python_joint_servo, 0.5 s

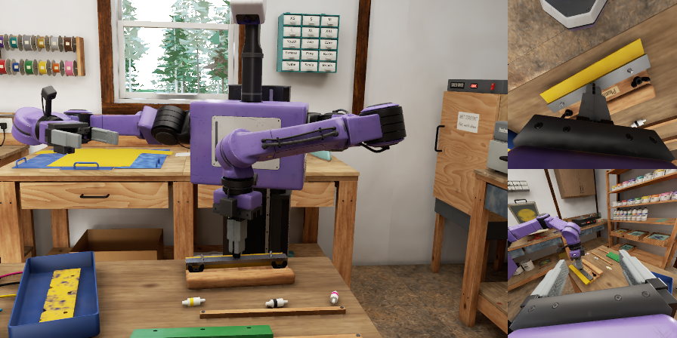R joints 135 93 50 110 154 64 -100, 482 -266 274, 32 95 -7, 95 -31 5, 94. L joints 102 26 76 98 71 96 -160, 479 50 56, 0 0 -100, 36 93 0, 3. Torso joints 649. Camera 1385 232 413, -97 -16 -20, -17 99 2
right.servo_j([2.354, 1.619, 0.877, 1.917, 2.683, 1.115, -1.753])
right.gripper.move(0.094)
left.servo_j([1.787, 0.462, 1.329, 1.716, 1.235, 1.683, -2.801])
left.gripper.move(0.003)
torso.move(0.649)

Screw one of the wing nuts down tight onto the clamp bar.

right.servo_j([2.354, 1.618, 0.877, 1.917, 2.683, 1.114, -1.754])
left.servo_j([1.752, 0.468, 1.369, 1.713, 1.190, 1.719, -2.153])
left.gripper.move(0.043)
